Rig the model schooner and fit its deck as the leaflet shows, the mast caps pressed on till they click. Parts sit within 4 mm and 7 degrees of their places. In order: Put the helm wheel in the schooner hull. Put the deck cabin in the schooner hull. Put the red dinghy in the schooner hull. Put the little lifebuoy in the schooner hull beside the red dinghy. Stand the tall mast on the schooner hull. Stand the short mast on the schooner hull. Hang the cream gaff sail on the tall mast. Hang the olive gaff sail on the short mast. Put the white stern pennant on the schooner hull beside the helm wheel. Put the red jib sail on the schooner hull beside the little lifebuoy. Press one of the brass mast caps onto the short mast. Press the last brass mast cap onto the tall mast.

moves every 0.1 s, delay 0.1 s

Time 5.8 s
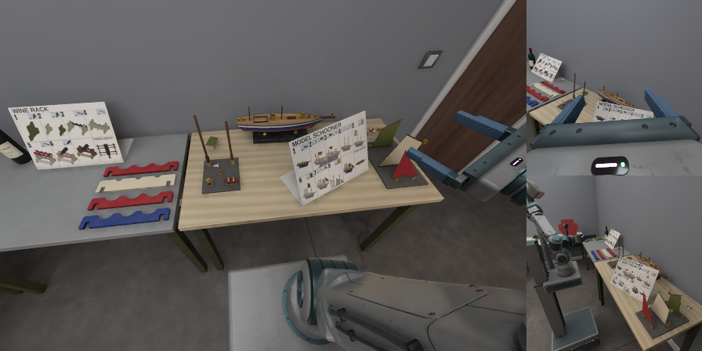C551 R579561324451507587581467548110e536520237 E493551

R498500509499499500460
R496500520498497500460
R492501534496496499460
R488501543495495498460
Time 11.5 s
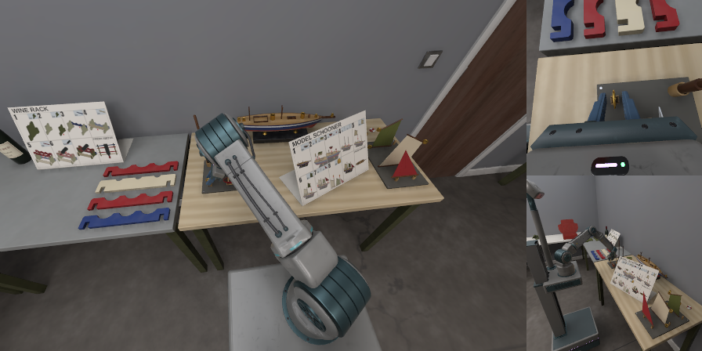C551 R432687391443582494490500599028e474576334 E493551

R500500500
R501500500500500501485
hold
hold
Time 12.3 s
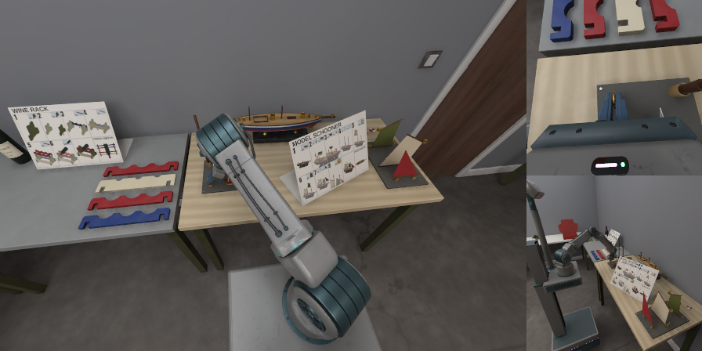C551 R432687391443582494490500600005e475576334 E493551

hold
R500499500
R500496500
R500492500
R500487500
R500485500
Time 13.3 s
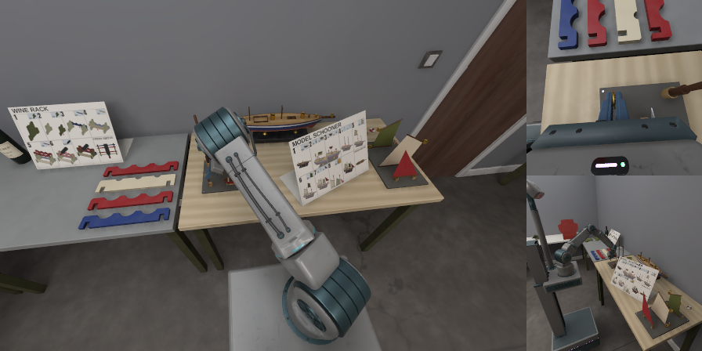C551 R432678391443582494490500599005e476570332 E493551

hold
R500495501500504500500
R500490502500508500500
R500484503500512500500
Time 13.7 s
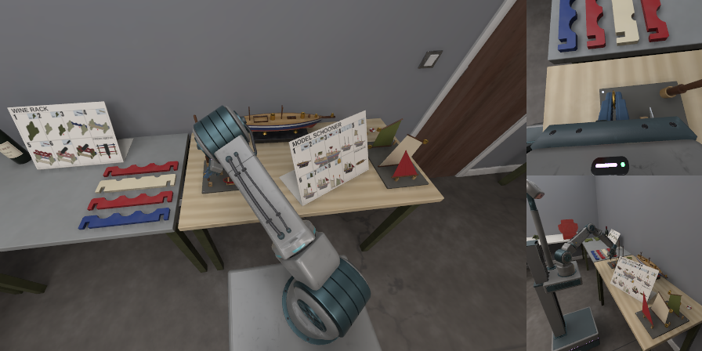C551 R432677391442582496494500600005e476569331 E493551

R499480504500515500500
R499477505500518500500e496480481
R499477505500519499500
R499478505501519499500
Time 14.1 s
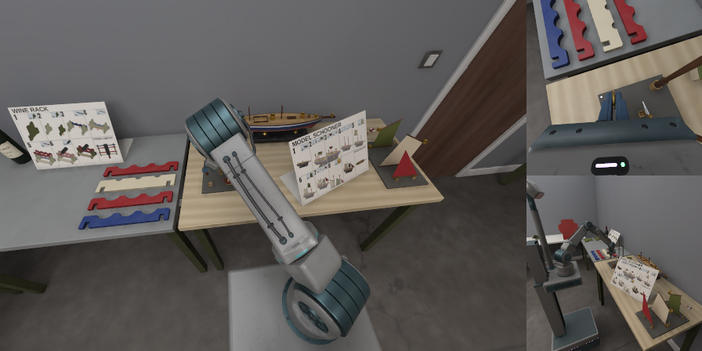C551 R432667394444582511520501598005e475559323 E493551

R499479505501520500500
R500479505501520500500
R500479504500519500500
R500480504500519500500
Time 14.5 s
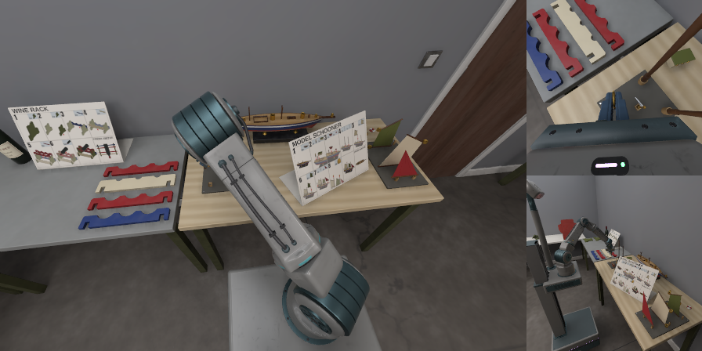C551 R432659395450582527548500588005e474552315 E493551

R501480505501520500500
R501480504501520500500
R500478504500519500500
R500478504500519499500
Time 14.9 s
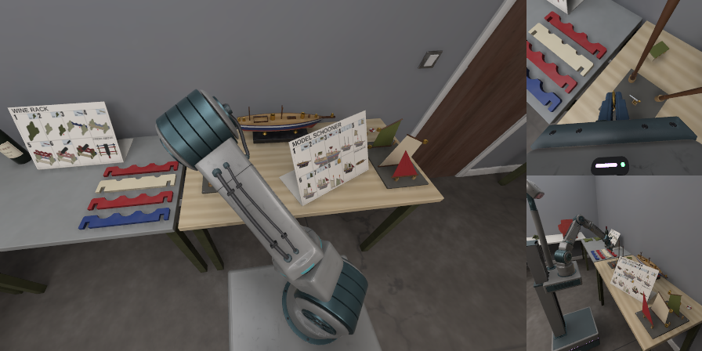C551 R432651397458582539568500573005e473548308 E493551

R500478504500520499500
R501478504500520500500
R501477504501520500500
R501477504501519500500
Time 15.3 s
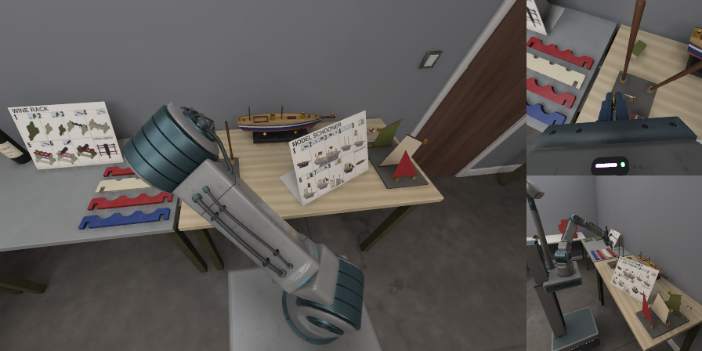C551 R432642399471583549586500551005e467548298 E493551

R500477503501517500500
R500479502500512500500
R500482502500507500500
R501490501
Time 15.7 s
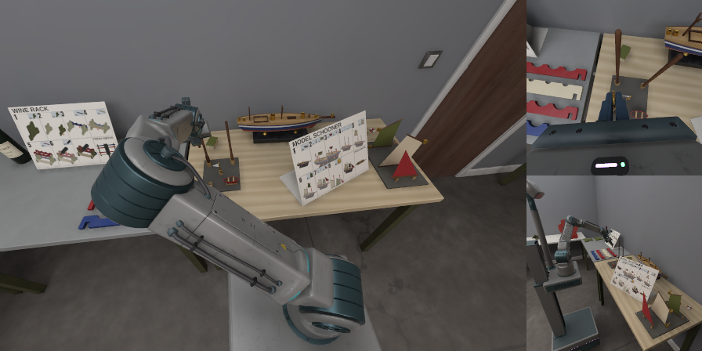C551 R433633400482582554595500531005e458552288 E493551

R500497500500501500500
hold
hold
B501500500
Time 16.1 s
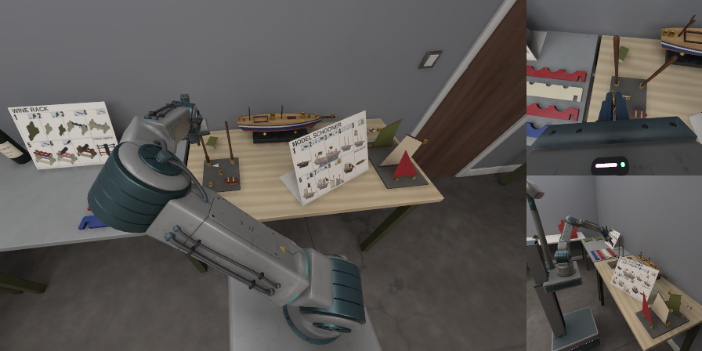C551 R432631400483582554595500530005e457553286 E493551

B507500496
B518500490
B532499482
B544499476
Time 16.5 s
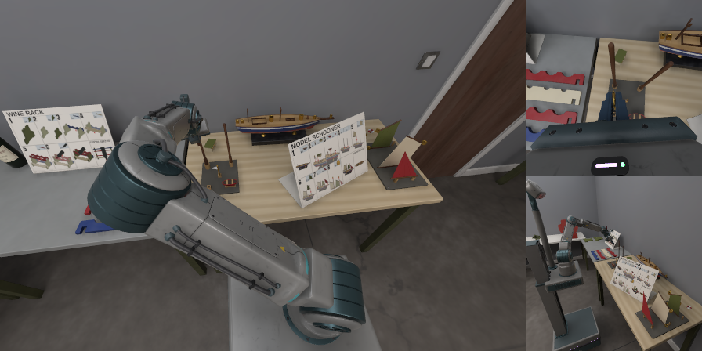C551 R432631400483582555595500530005e457553285 E493551

R501501503 B553499472
B559498469
R501500501 B563498465
B564498466
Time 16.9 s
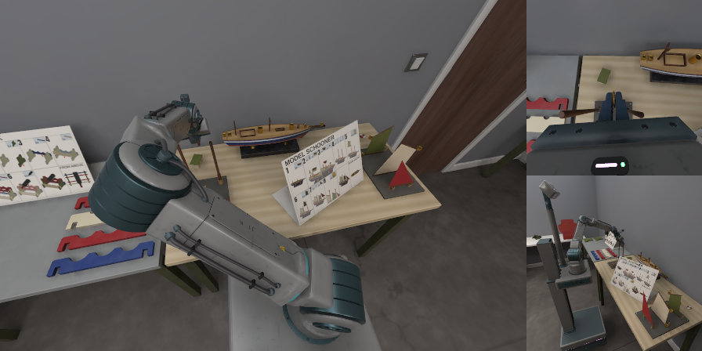C551 R433631400483582554595500530005e458553287 E493551

R501500500 B561498469
B555498471
B547499475
B538499482
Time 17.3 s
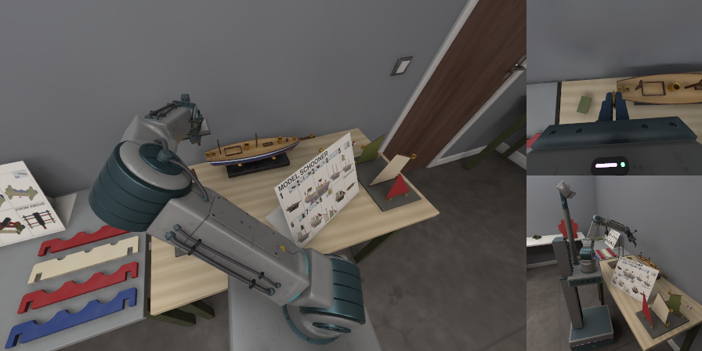C551 R433631400483582554595500530005e458553283 E493551

R499499498 B525500488
B512500494
hold
hold
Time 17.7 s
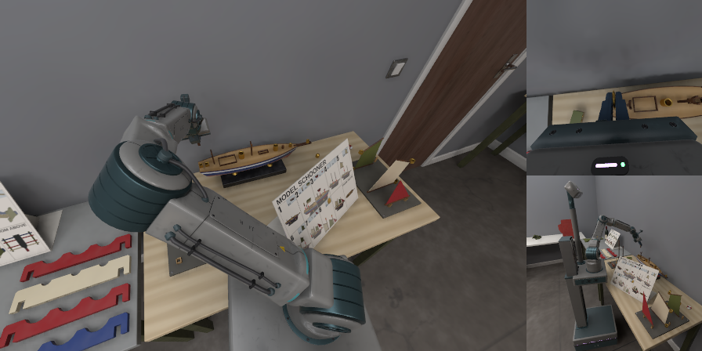C551 R432631400483582554595500530005e457553287 E493551

hold
hold
hold
hold
R500509500
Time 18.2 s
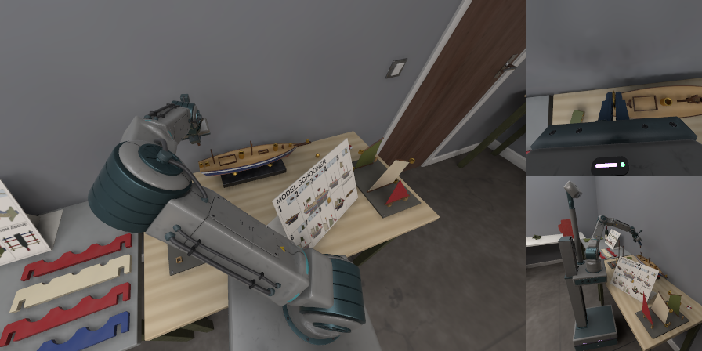C551 R432631400483582554595500530005e457553287 E493551

R501520500
R501531500
R501536500
R501533500
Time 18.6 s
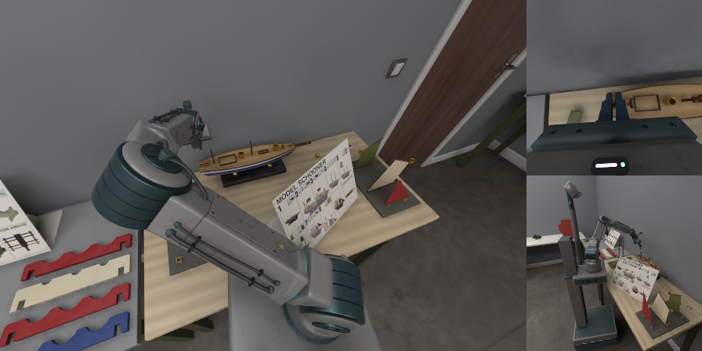C551 R432641400483582554595500530005e456556290 E493551

R501525499
R500514499
R500507500
R499503500
